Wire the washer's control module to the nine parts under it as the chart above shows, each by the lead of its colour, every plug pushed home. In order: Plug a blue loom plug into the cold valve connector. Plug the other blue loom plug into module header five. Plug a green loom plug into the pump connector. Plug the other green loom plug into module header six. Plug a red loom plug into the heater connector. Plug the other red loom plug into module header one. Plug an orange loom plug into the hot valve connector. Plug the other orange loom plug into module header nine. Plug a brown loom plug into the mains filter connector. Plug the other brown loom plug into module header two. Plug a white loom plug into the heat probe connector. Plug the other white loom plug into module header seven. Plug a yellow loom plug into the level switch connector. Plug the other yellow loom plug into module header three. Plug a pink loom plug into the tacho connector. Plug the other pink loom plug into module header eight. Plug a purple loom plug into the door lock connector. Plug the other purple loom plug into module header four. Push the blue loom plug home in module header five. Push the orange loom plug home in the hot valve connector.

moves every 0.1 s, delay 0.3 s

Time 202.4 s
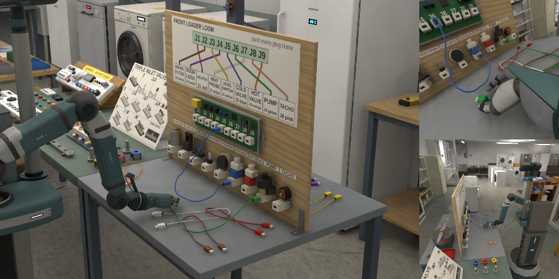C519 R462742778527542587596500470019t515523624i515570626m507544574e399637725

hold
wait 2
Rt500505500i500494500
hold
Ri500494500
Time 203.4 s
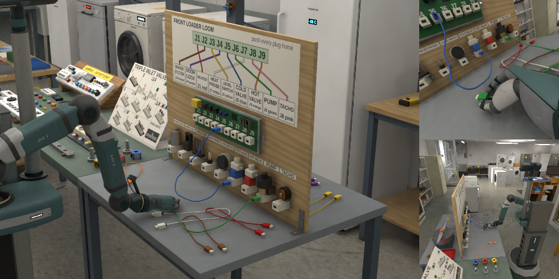C519 R462744779526542587596500471011t515528624i515564626m507544574e400640727

Rt500504499i501494498
Rt500510498i501489497m500500497
Rt501513497i502487496
Rm500500497
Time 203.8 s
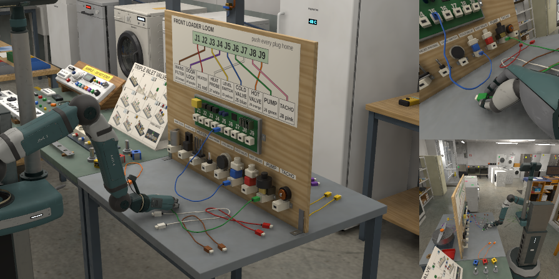C519 R462744779526542587596500471007t515529625i516560626m507544574e400640727

Rm500500497
Rm500500497
Rm500500497
hold
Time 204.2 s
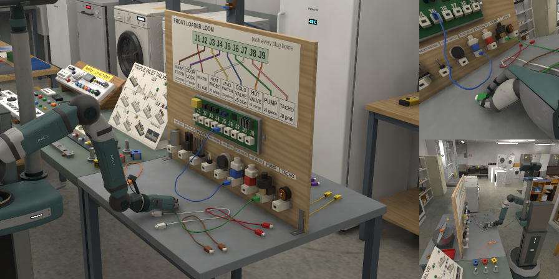C519 R462744779526542587596500471006t515530625i516558626m507544571e400640727

R499499499t501514496i502486495m500500497
R497495497t502519494i503481492m500500497
R495489493t502520494i503480492m500500497
R494480486500502500500t502521493i503480492m500500497
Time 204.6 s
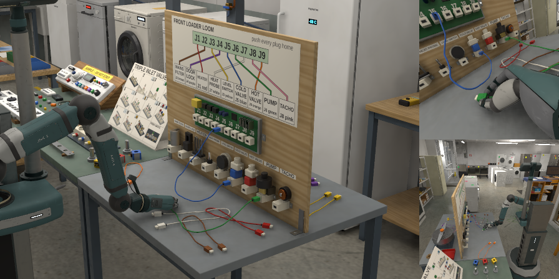C519 R462744779526542587596500471006t515530625i516558626m507544568e400640727

R494470480501503500500m500501498
R503460477503505501500
R514454476505507501500
R521452475506508500500
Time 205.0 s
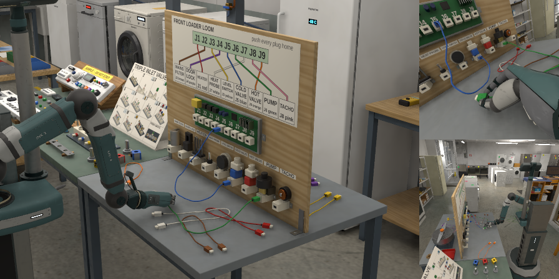C519 R460738774528542586595500469005t515531625i517558626m507544564e398635725

R523452474506508500500
R523453474506508500500
R522453473506508500500
R522453472507508500500
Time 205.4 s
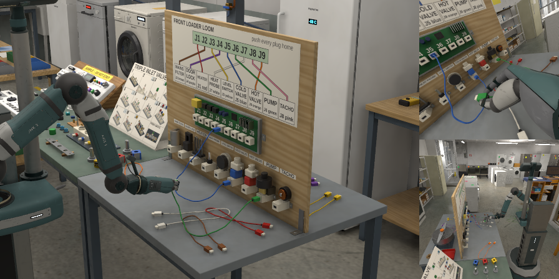C519 R465720765535537586592503461005t515531625i518558626m507545563e393620715

R522453471507508500500
R521452470506508500500
R520453470506508500500
R519454470506508499500
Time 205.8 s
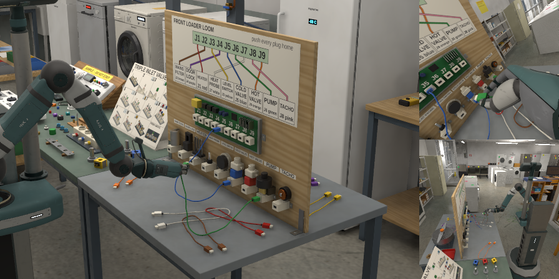C519 R476697752546528584586508450005t515531625i518558626m507545563e386609706

R517456471505507499500
R514464475505506499500
R510474481504504499500t504520494
R506486490
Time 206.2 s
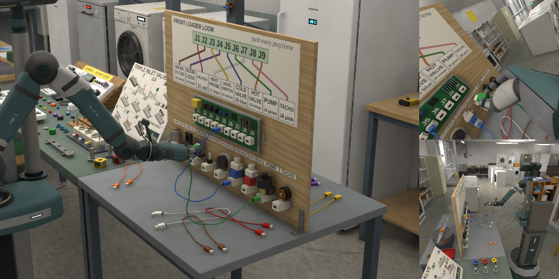C519 R485676739556520581580512441005t515531625i518558626m507545563e377600697

R502495496500501500500
hold
hold
hold
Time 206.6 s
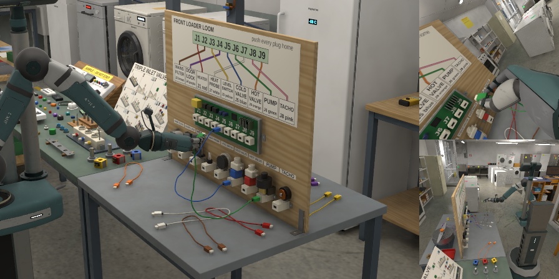C519 R488667733560516578577514438005t516531625i518558626m507545563e372597693

hold
hold
R500500500
hold
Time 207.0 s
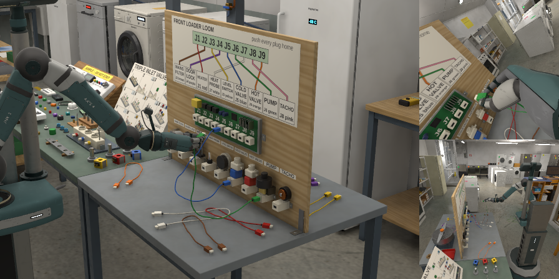C519 R488667733560516578577514438005t516531625i518558626m507545563e372597693

hold
hold
hold
hold
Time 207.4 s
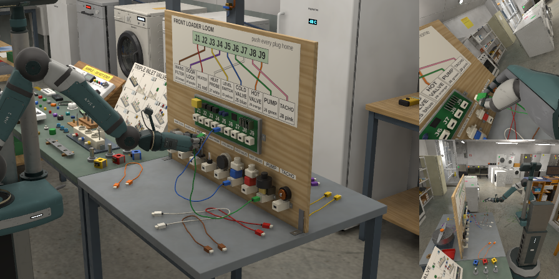C519 R489667733560516578577514438005t516531625i518558626m507545563e372597693

hold
hold
hold
hold
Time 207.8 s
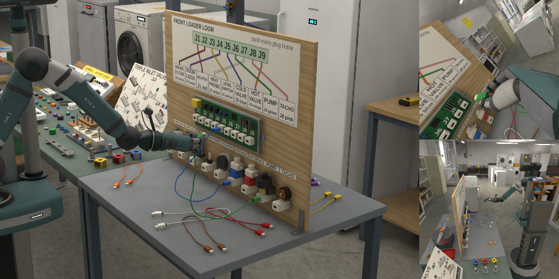C519 R489667733560516578577514438005t516531625i518558626m507545563e372597693

B496500497
B489500492
B480500486
B471500481
B463501475
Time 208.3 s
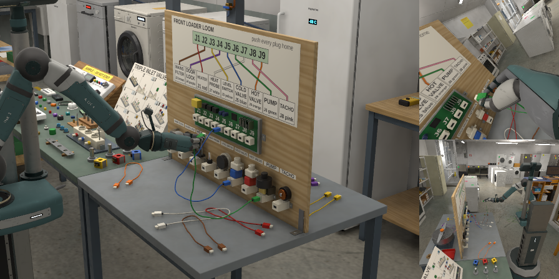C519 R489667732560516578577514438005t516531625i518558626m507545563e372597694

R499500500 B456501469
R500500499 B450502466
B444502463
B439502459
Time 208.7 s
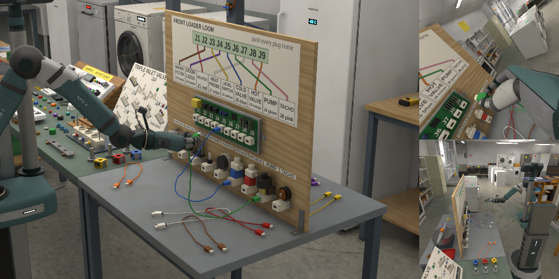C519 R484667733565516575573514433005t516531625i518558626m507545563e366597701

B435502457
B432503454
B431503452
B431503453
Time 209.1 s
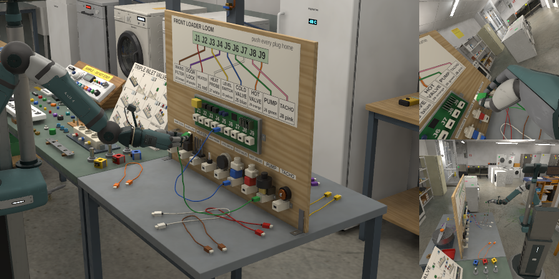C519 R474667736574516565564514424005t516531625i518558626m507545563e354597717

R500500499 B431503454
B432503454
B434503456
B438503459
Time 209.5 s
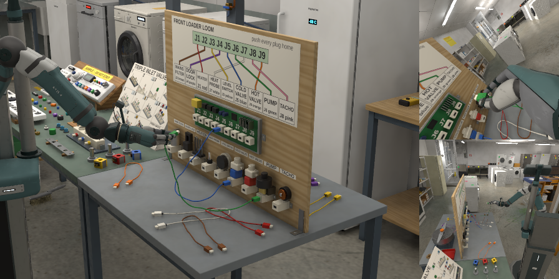C519 R464667741583516554552514416005t516531625i518558626m507545563e343597739

R500500500 B444502462
B449502466
B456502471
B463502475
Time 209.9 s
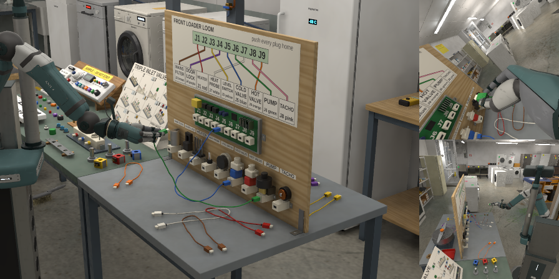C519 R455667746589516542540514410005t516531625i518558626m507545563e334597761

B471501482
R500500500 B479501488
B487501493
Rt504521493
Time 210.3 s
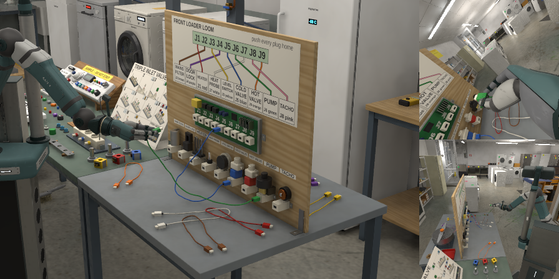C519 R450667750593516534532514406005t516531625i518558626m507545563e331597777

R500500498
hold
hold
hold
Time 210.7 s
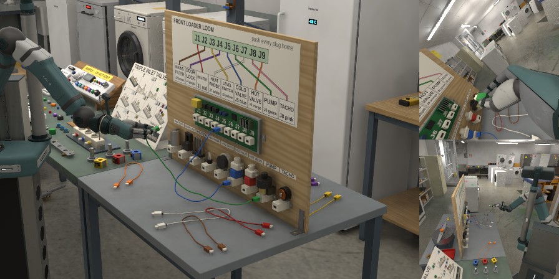C519 R449667753593516533531514406005t517531625i518558626m507545563e330597783

hold
hold
hold
R513504507500498501500 B500500500
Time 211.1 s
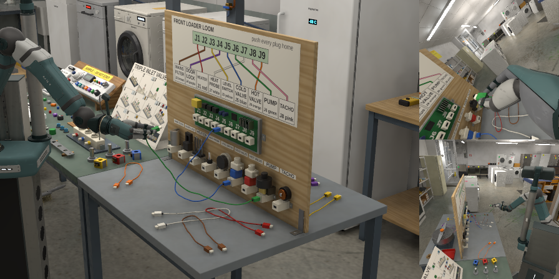C519 R449667753593516533531514406005t518531625i518558626m507545563e330597782

R528509514499496503500
R541515522499494504500t501521493
R549518529498493505500
R552518534498492505500
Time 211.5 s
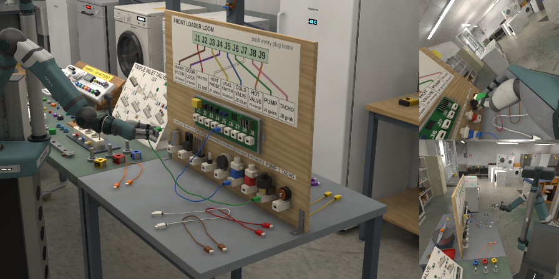C519 R453668754592517535533514407005t518531625i518558626m507545563e331597782

R551518537498492505500
R550519539498492505500
R549517540498492505500
R546514539498493504500
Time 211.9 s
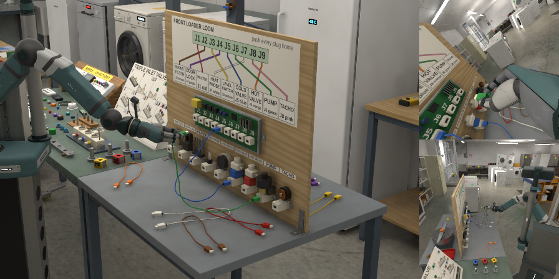C519 R471675765587524543540515410005t517531625i518558626m507545563e345606783

R543509536499494503500
R532504526499496501500
R520501516500497500500
R509499507
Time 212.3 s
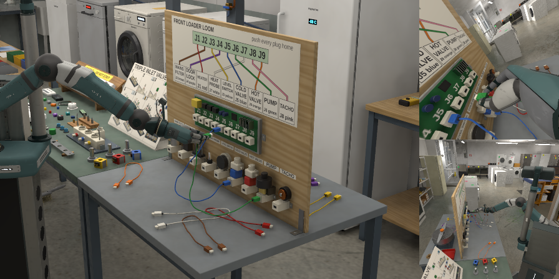C519 R495683784579532553550516415005t517531625i518558626m507545563e359620788

hold
hold
hold
hold
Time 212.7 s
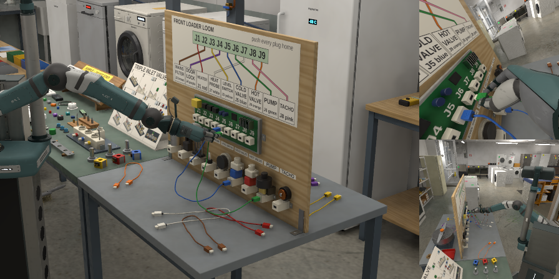C519 R503684790577532555553516417005t517531625i518558626m507545563e365629790

R502500501497499499500
R504499502495498498500
R504499502
R502499501
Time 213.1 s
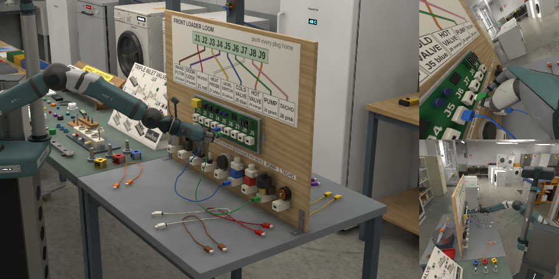C519 R503684790577532555553516417005t517531625i518558626m507545563e365629790

R502500502
R504500503
R505500503500499499500
R504500503
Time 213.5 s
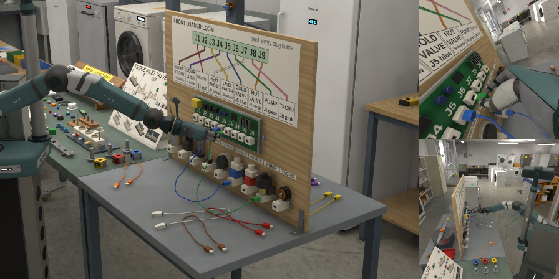C519 R504683791576534555555511417005t517531625i518558626m507545563e366631790

R503499502
R502499502
R502499503503501496500
R503499503506501492500
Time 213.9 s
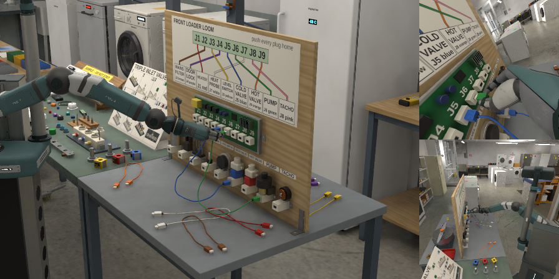C519 R506684792576533556556511418005t517531625i518558626m507545563e367633791

R503499504507501491500
R503500504506501491500
R502500504504501493500
Rt502520493i502479491
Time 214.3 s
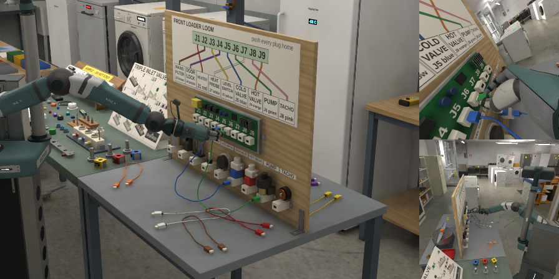C519 R507683792579524556555511417005t515531625i517558626m507545563e368634791

R501500502
R502500502500500500500
hold
R501500502
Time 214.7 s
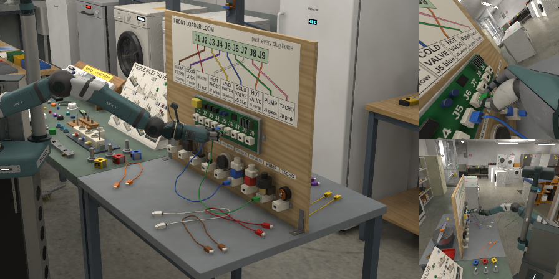C519 R507682793581516556555511417005t515531625i517558626m507545563e369635791

hold
hold
hold
hold
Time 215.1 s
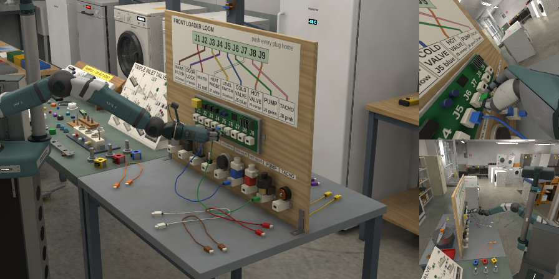C519 R507682793581516556555511417005t513531624i517558626m507545563e369636791

R501501503t504524491i503476489
R502501504t506536484i506465481
R502502504t507540480i507461476
R503502504t508540480i507460476
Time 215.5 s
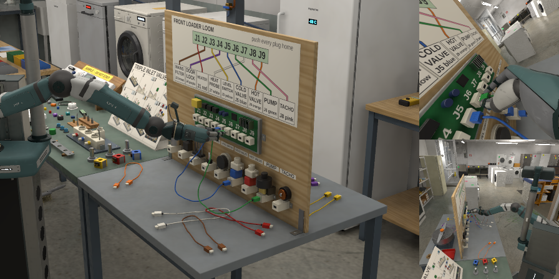C519 R507682793581516556555511417005t513531624i517558626m507545563e369636791

R504501505500499500500
R504501507
R505501508
R506502508
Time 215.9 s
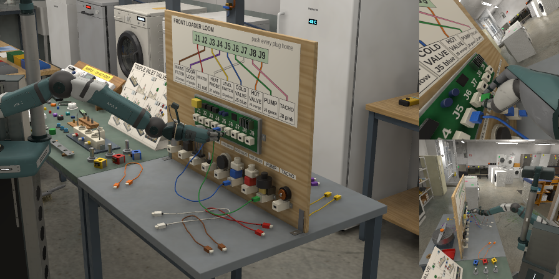C519 R508683793581516556555511417003t508533623i517558626m507545563e369636791

R506502507t517538482
R505501506
R502500503t527526490i503487491
R500499501500500500500t519514495i499500502
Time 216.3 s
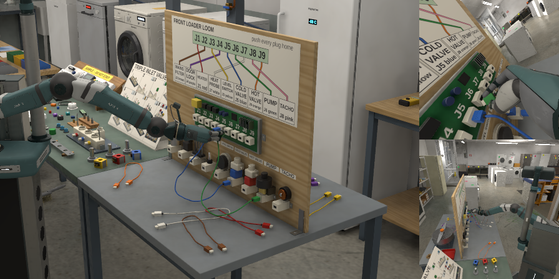C519 R509683795581516557556511418000t492541618i519542621m507545563e370638792

Rt509509496i498506507
R500499499i499503503
Rt504476512i495528516m500496511
R500499500
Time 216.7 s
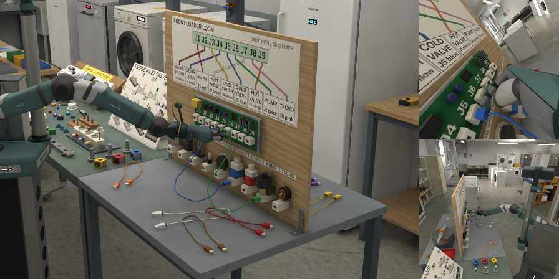C519 R510683797580516558557511418000t510560613i522522608m507547563e371639793

Ri496523513
Rt505486506
Ri498510505
R499500500t506492504i498512505
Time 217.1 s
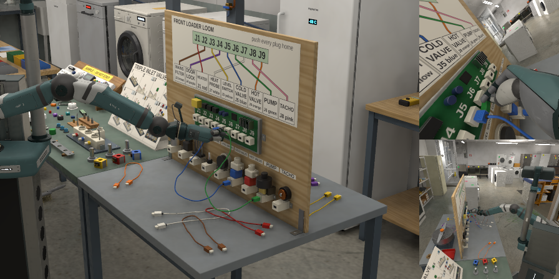C519 R510683795580516557556511418000t509551620i519537619m507543572e370639792

Rt506494504i497514506
Rt507496504
Rt507497503
Rt507498502
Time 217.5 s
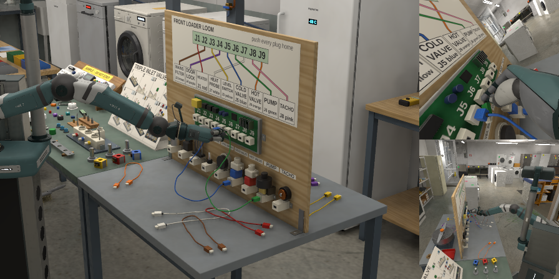C519 R510683796580516558557511418000t508549621i519539621m507543574e370639792

Rt508509496i501495498m500500498
Rt509520490i503485491m500500497
Rt509515493i502488494
Rt509514495m500500497
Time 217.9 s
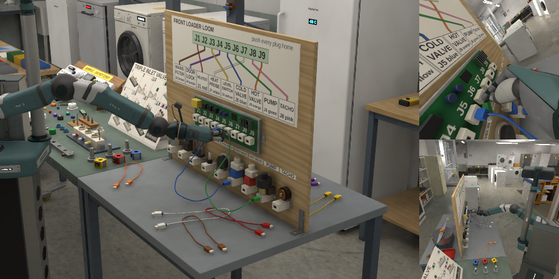C519 R510683796580516558557511418000t508549622i518541622m507544574e370639792

Rt508513496m500500497
R498499499m500500497
Rm500500497
Rm500500498
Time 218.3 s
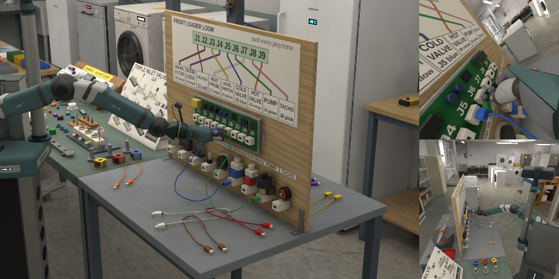C519 R510683796580516558557511418000t508552621i519539621m506545572e370639792

Rt508506498i500498498m500499499
Rt508489502i498514503m500499500
Rt507478503i496525504m500499501
Rt507477503i496526505
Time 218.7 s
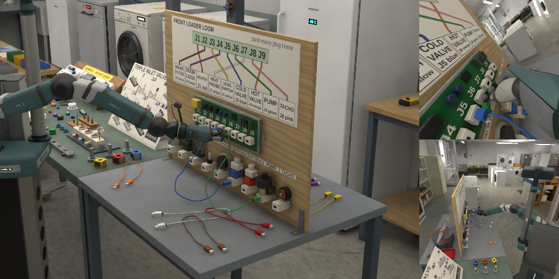C519 R510683796580516558556511418000t508551622i519540621m506546571e370639792

Rm500498503
Rt507483502i498516503m500499501
Rt505487502i499508501m500499501
Rt505488501i500502500m500499501
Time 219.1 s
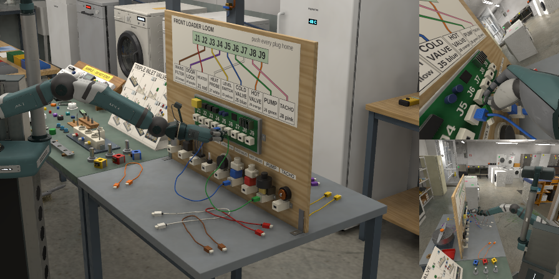C519 R510683796580516557556511418000t511538623i516557624m506545572e370639792

Rt504489502
Rt503484501i500502500m500500501
R501499504t503483501i500503500
R501499504t503483501
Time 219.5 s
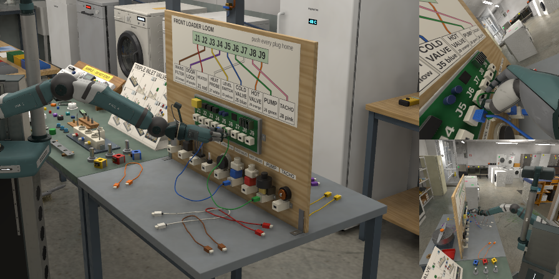C519 R510683795580516557556511418010t515530623i515567625m506544574e370639792

Rt503482501
R500499504t503481502
R498499503t502480502
R496499501t502478502
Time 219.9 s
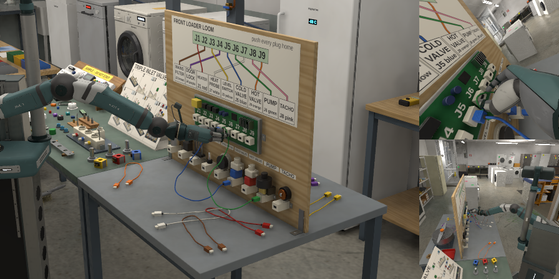C519 R510683795580516557556511418012t516529623i515569625m506544574e370639792

R494499498t502476502
R492498497t501474502
R494499497t500474501
R497499498
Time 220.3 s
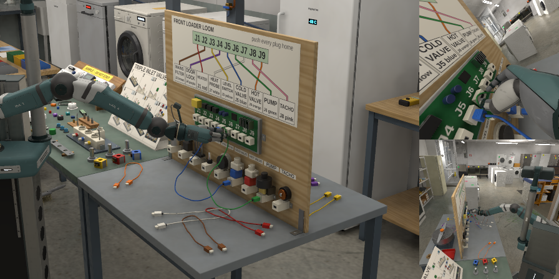C519 R509683795580516557556511418011t517530623i515569625m506544574e370638792

R497499499500500500500t498476501
hold
R498499502t497480500
Rt497481500
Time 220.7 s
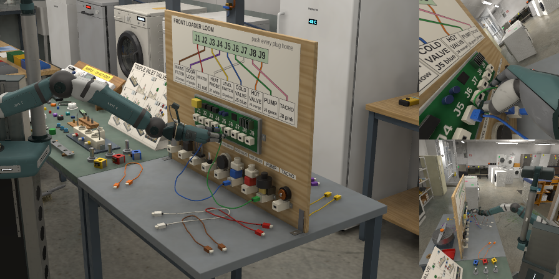C519 R508683794581516557556511418017t518525624i515569625m506544574e369636792

Rt496482500
R500498503496499497500t496483500
R502497502491499494500
R503498502492499495500t496484501
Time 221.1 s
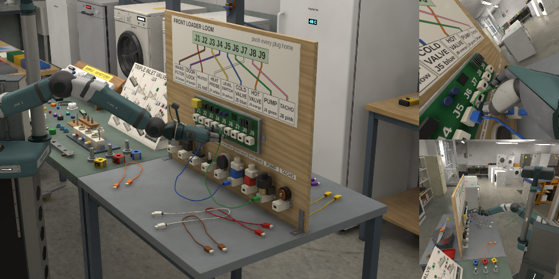C519 R507683794581516557556511418019t517522624i515569625m506544574e369636792

hold
Rt497488501
R500502502499500499500
Rt498489500
